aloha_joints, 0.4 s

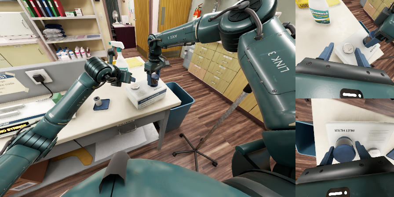R joints 117 15 -138 62 -45 72 174, 589 -173 115, 0 1 -100, -56 83 0, 65. L joints 58 13 -48 103 -149 81 30, 568 -21 163, 68 -39 -62, -51 -86 -2, 66. Torso joints 362. Base. Camera 110 -20 435, 71 -18 -68, -24 -97 0
[1.013, 0.234, -0.843, 1.792, -2.597, 1.420, 0.520, 0.60, 2.050, 0.266, -2.416, 1.089, -0.791, 1.248, 3.030, 0.59, 0.362, 0.000, 0.000, 0.000]

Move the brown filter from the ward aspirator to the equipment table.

[1.013, 0.233, -0.842, 1.792, -2.597, 1.420, 0.520, 0.60, 2.087, 0.221, -2.528, 1.083, -0.673, 1.208, 3.029, 0.59, 0.362, 0.000, 0.000, 0.000]
